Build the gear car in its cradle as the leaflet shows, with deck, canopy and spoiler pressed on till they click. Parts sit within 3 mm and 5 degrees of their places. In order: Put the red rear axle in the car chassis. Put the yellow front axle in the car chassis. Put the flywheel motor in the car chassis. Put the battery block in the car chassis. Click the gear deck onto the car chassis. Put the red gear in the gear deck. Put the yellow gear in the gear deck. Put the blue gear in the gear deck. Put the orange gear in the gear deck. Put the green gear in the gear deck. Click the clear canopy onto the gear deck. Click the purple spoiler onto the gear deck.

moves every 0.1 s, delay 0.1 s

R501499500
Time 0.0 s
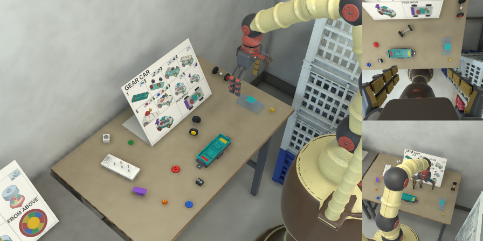C549 R558787550500600501564499577132e615657485

B503503500
B510510500
B519519499
B528528499
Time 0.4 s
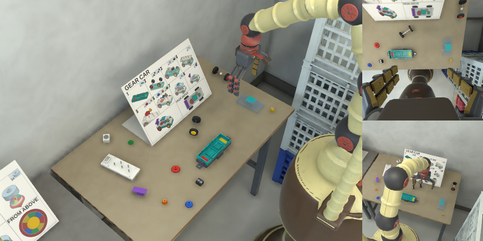C549 R557787550499600501564500577132e612657485

B534534499
B537536499
B536535499
B532532500
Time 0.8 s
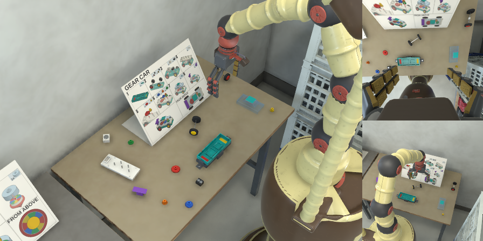C549 R537788549500600501564499577132e594658484

R505497499 B525525500
B516515500
hold
hold
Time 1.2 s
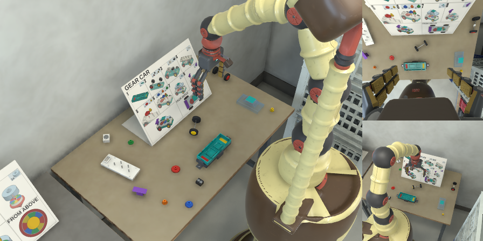C549 R522788547500600501564499577132e581657482

hold
hold
hold
hold
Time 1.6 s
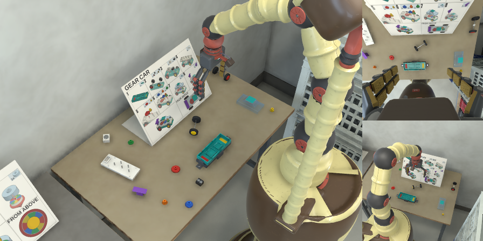C549 R523787547500600501564499577132e580657483

hold
hold
R505504512500506500478
R507510526500512500500
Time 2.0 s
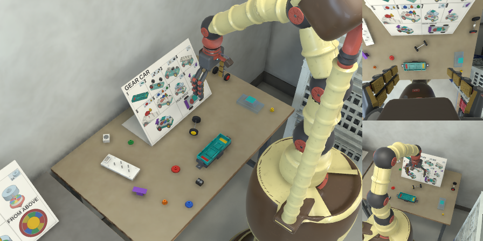C549 R523787547500600501565499576132e580657483

R509517539500517500500
R510518545500519500500
R511519547500520500500
R511518546501520500500
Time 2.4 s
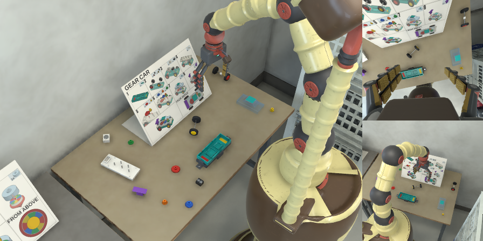C549 R527795563500600499581500558117e576662493

R512518545502520500500
R511518545502521500500
R511518546501521500500
R510519547501520500500
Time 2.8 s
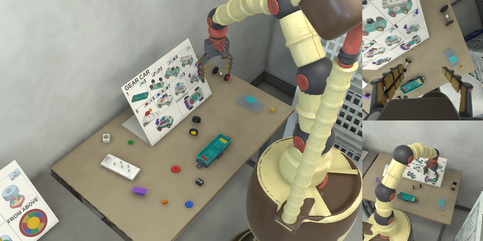C549 R531803582500600499595500532110e572669508

R510519547501520500500
R511519545502521500500
R511518545502521500500
R511518545501520500500
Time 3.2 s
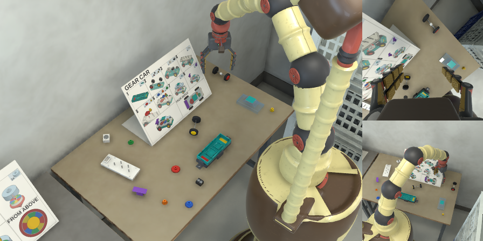C549 R536812601500600499600500503110e571679523

R510518545501520500500
R510519545501520500500
R509520544502520499500
R509522543502521499500
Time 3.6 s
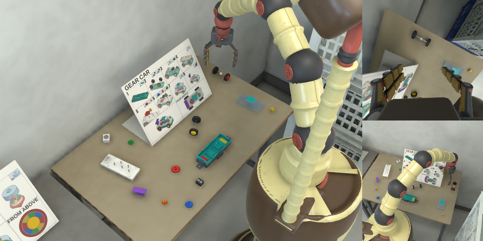C549 R540819618500600498598500478110e571691537

R508527539502521500500
R508532536501520500500
R506536529501520500500
R505538522502519500500
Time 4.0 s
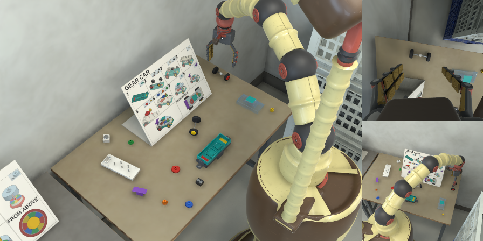C549 R544830635500600498587499451110e571707550

R503533512502514500500
R501523504502509500500
R499510500
hold
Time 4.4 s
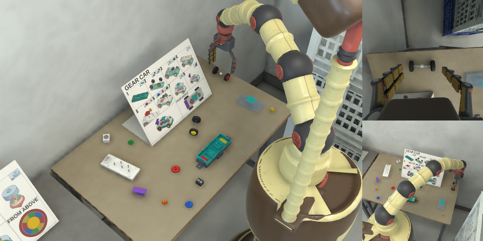C549 R545845641500600499575499434110e571719556

hold
hold
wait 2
R500497498
R500496497
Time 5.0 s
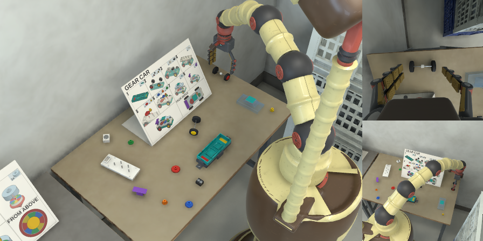C549 R545846641500600500574500433110e571719556

hold
hold
hold
R500506499500502500500
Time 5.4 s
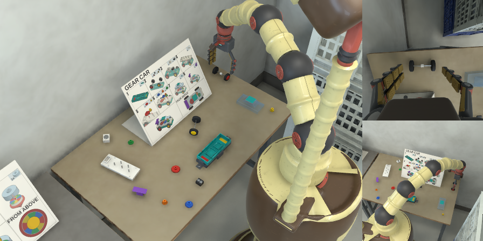C549 R545845641500600500574500433110e571719556

R499514499500503500500
R500519498500503500500
R500516499
R500512499
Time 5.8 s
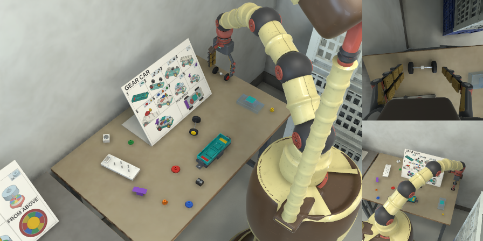C549 R545849641500600499573499431110e570723557

R500509498
R500505498
hold
hold
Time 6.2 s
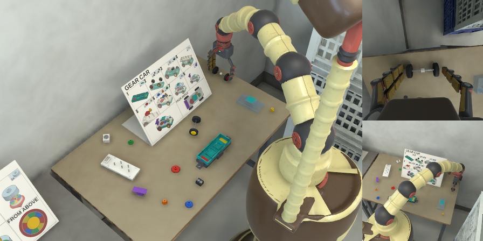C549 R545855641500600500572500431110e570726558

R500498498501500500468
hold
hold
hold
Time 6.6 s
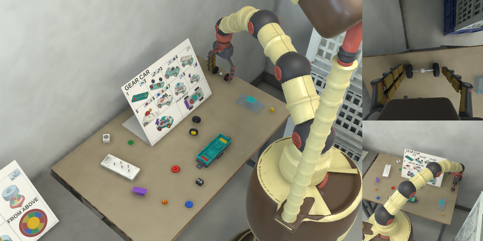C549 R545855641500600500572500431110e570725558

hold
hold
hold
hold
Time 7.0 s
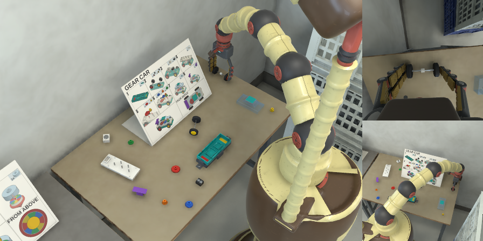C549 R545855641500600500572500431097e570725558

hold
hold
hold
hold
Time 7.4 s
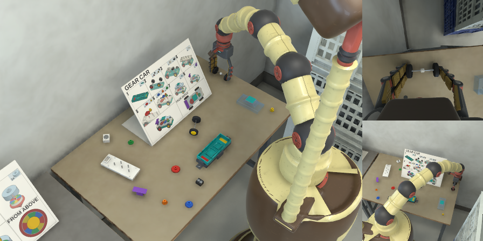C549 R545855641500600500572500431089e570725558

R501496499
R501489499
R501480497
R500470490
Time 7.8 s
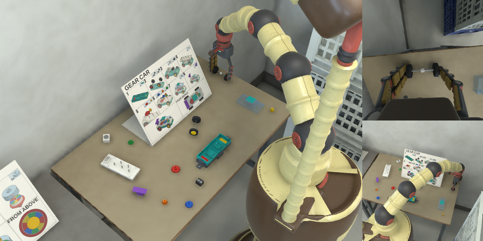C549 R545855641500600500572500431088e570725558

R500465479
R499466464499501500500
R499473452
R498482444499501500500
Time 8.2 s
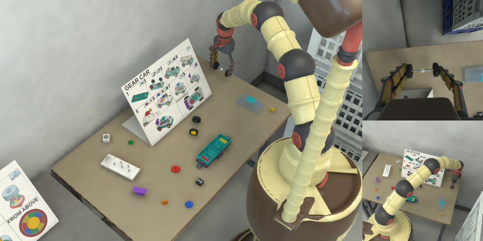C549 R544842634500600501572501430088e571711551

R497487442499501500500
R495491441
R494494442
R492496442
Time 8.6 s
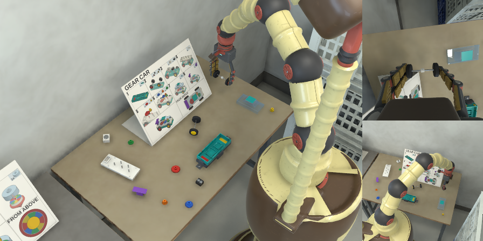C549 R543837611499600501571501429088e570695538

R491497442
R489497442499499499500
R488498442
R488498442499499500500
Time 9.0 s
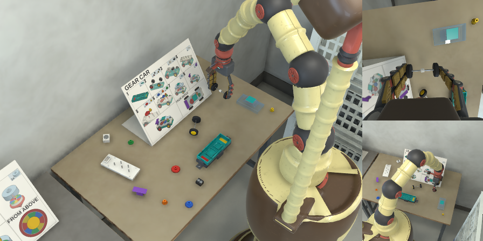C549 R538836588500600501571501430088e568686526

R489498442
R489498442499499500500
R489498443499498500500
R488498443
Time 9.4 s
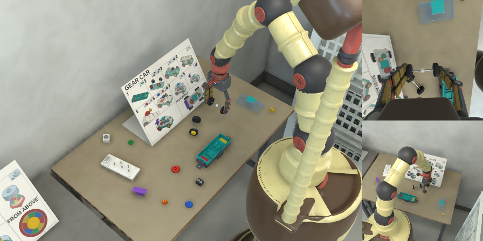C549 R533836565500600501572501431088e565680514

R489498443
R489499443499499500500
R489500444
R489502444499498501500
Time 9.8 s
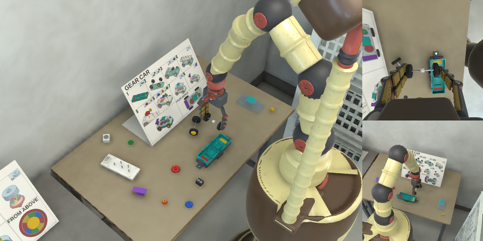C549 R529836544500600501573500432088e562675502

R489504445
R490508450
R493514459499499500500e480506489
R495518475e480511499
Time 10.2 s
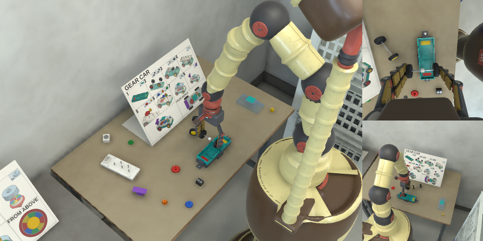C549 R523838519500600501574501433088e558674492

R498518490e483512505
R501512498e490510506
Re496504503
hold
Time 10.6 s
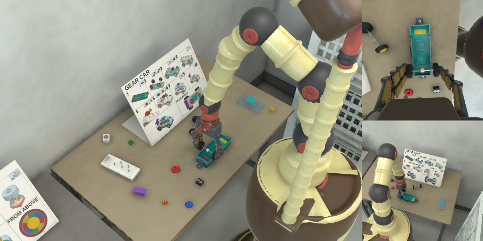C549 R521845513500600500575500434088e552678492

hold
hold
hold
R501499502
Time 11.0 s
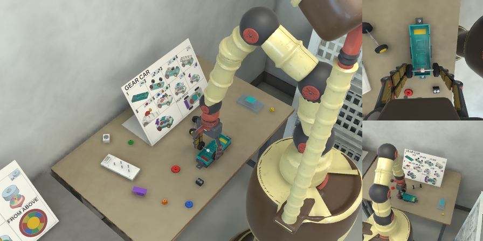C549 R521845513500600500575500434088e552678492

R502499502
hold
hold
hold
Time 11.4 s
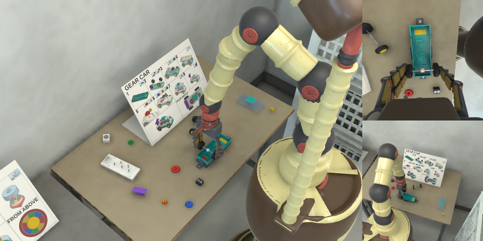C549 R521845513500600500575500434088e552678492

R499502499
R497505498
R498509498
R499510499
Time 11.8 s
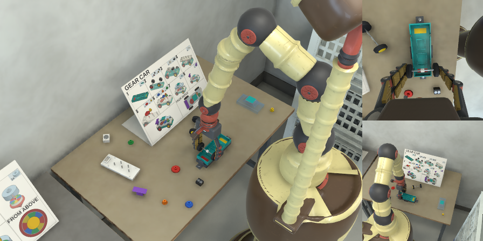C549 R520847513500600500575500434088e550679493

R501511500
R501511500
R502510500
R502509500
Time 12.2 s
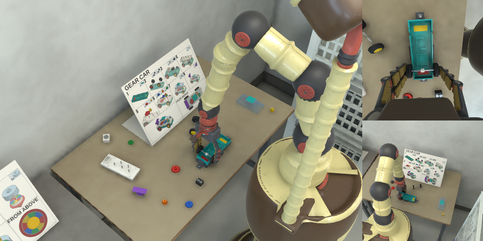C549 R520851513500600500575500434088e547683494

R501505500
hold
hold
R501500500500500500513
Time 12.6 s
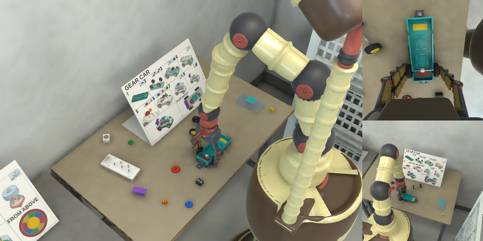C549 R520854512500600500575500434088e545685495

hold
hold
hold
hold
